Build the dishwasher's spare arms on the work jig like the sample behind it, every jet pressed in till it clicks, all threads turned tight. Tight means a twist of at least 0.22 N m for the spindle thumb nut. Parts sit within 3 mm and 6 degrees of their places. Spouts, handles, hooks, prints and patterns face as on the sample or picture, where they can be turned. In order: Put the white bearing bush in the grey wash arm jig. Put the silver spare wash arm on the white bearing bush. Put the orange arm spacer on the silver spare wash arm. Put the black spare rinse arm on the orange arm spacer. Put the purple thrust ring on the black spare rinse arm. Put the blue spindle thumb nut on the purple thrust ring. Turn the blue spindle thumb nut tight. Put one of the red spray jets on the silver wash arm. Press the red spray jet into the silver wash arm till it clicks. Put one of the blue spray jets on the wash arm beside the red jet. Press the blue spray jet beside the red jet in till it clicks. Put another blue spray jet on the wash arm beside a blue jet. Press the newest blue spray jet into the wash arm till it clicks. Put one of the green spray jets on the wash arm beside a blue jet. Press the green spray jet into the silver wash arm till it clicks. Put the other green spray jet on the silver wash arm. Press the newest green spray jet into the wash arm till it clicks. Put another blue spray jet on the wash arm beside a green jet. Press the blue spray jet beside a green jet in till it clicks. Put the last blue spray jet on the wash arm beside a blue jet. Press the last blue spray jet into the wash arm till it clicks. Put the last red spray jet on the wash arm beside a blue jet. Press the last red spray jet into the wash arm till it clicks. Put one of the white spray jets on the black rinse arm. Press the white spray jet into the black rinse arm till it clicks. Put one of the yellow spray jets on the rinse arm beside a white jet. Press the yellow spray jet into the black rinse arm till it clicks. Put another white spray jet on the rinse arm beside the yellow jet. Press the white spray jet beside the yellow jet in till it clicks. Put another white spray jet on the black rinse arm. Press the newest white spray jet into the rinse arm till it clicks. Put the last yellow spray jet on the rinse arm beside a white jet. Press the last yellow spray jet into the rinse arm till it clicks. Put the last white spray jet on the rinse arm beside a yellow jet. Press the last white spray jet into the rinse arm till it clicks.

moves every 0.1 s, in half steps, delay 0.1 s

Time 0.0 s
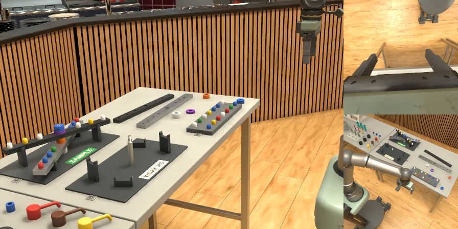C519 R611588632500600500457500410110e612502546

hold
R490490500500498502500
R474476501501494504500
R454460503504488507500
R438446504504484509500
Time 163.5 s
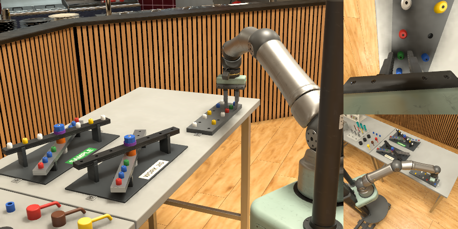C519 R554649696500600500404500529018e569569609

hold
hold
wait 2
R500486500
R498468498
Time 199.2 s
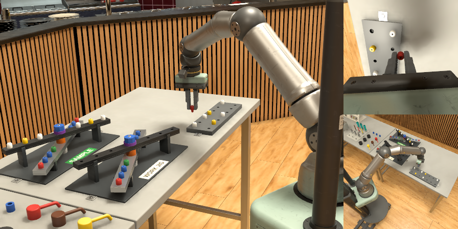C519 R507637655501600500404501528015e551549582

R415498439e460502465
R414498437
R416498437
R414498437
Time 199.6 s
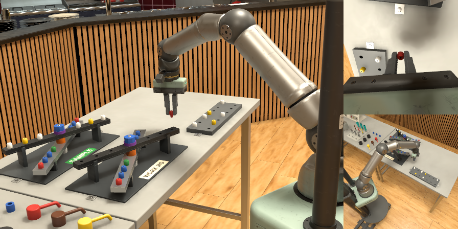C519 R490636643501600500404501528015e542550575

R414500437
R414498437
R421500442
R443514458
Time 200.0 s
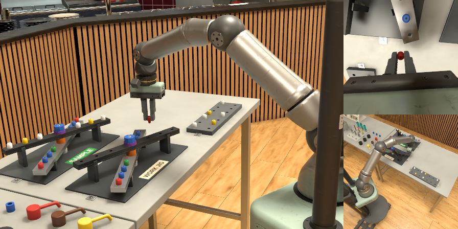C519 R471636629501600500404501528015e534554569

R467524476
R486518491
hold
hold
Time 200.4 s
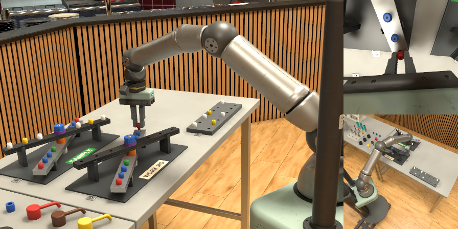C519 R467639626501600500404500528015e532556568

R502502500
R502504500
R502506500
R502508500
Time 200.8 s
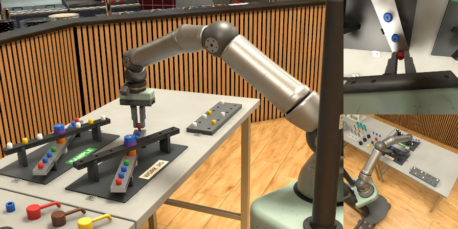C519 R467640626500600500404500528015e532556568

R500510500
R500510500
hold
R500502500
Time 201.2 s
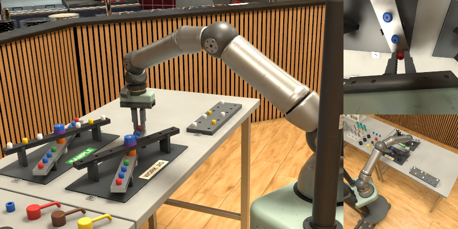C519 R467642626500600500404500528015e531557568

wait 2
R500502500
R500504500500500500510
R500504500
R500500500
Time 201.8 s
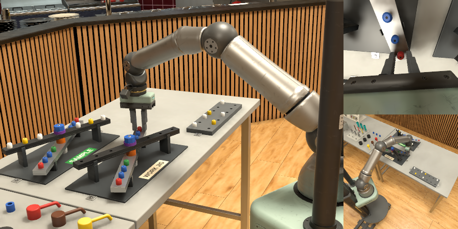C519 R467643626500600500404500528025e531557568

R500492500
R500482500
R500480500
R500486500500500500475
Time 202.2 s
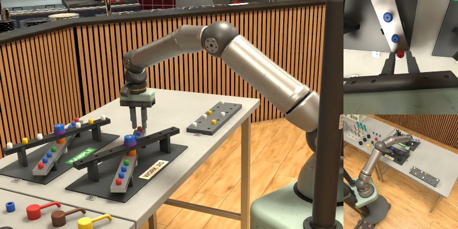C519 R467640626500600500404500528025e532556568

hold
R500500500
R500508500
R500516500
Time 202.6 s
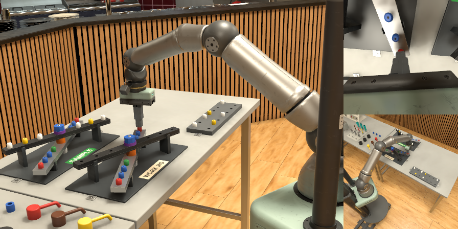C519 R467639626500600500404500528000e532556568

R500522500
R500530500
R500532500
R500534500
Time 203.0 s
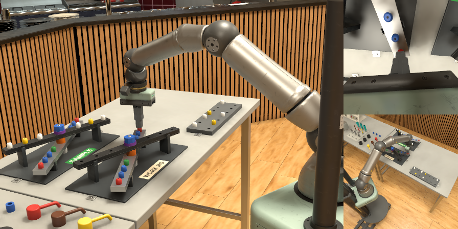C519 R467640626500600501404499528000e532556568

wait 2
R500516500
R500498500
R500478500
R504462501500500502530
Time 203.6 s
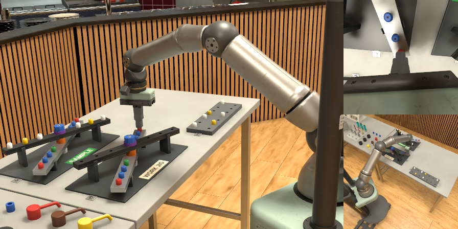C519 R467639626501600500404501528000e532556568

R527476513
R554500526
R573510537
R582510541
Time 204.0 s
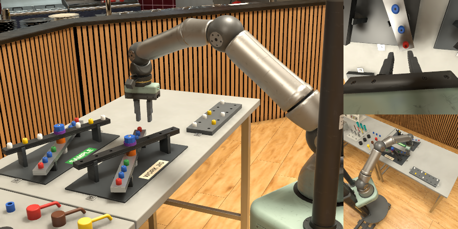C519 R477636631500600500404500528030e538550569

R584510544
R586512544
R586512544
R584510542
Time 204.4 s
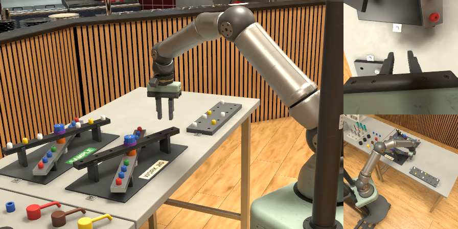C519 R494638639500600500404500528030e546546573

R584510542
R579514539
R556520528
R532524516
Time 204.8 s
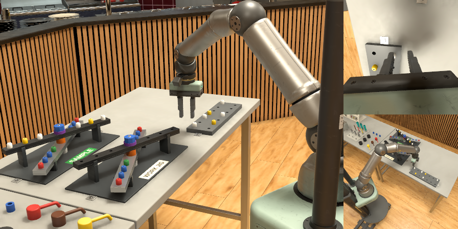C519 R512641648499600500404499528030e553544577

R513518506
hold
hold
hold
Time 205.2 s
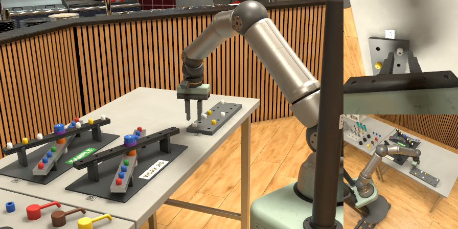C519 R515644649500600500404500528030e553545578

R500510502
R502518502
R502522500
R502518500
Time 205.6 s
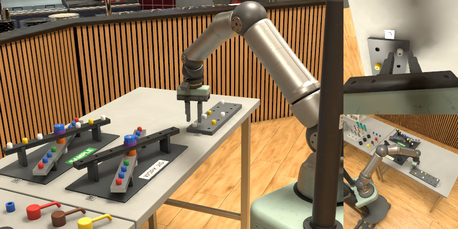C519 R515646650500600500404500528030e552546579

R502516500
R502510500
R500506500
hold
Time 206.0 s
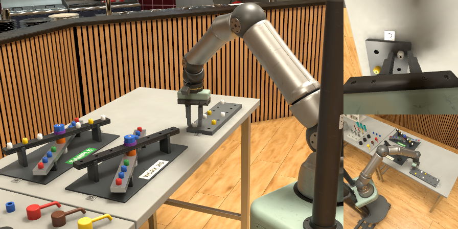C519 R515649650500600500404500528030e552546580

hold
R500500500500500500470
hold
hold
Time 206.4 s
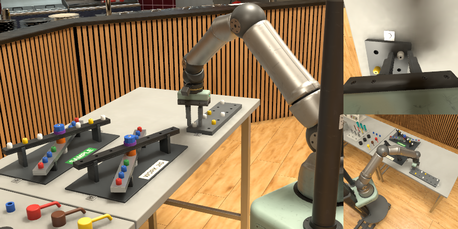C519 R515649650500600500404500528015e552547580

hold
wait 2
R500484500
R498466498
R492450489
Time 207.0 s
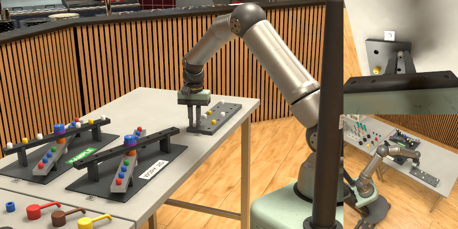C519 R515646650500600500404500528015e553545578

R481442477
R460448451
R439464429
R431474418500500498500
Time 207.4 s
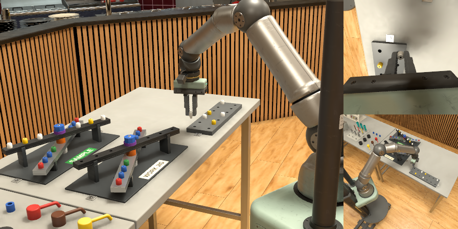C519 R506635639500600500404500528015e553540570

R430478416
R430480416
R430480416
R430478416
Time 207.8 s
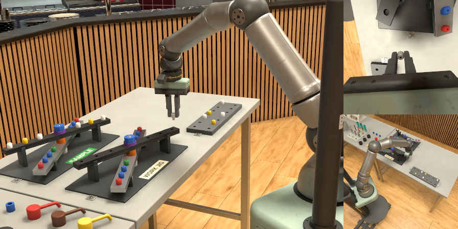C519 R491630621500600500404500528015e549538560

R430478416
R431480418
R431480418
R430480416
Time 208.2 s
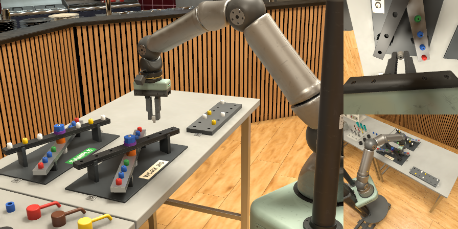C519 R477626604501600500404500528015e545538553

R430480416
R430480416
R430480416
R430480416
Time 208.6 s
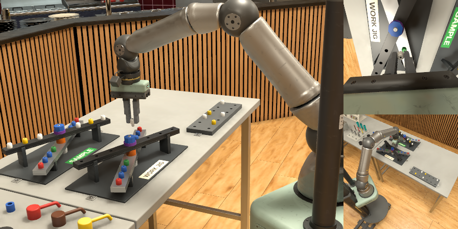C519 R461621586501600500404500528015e539540546

R430480416
R430478416
R431480418
R431486418
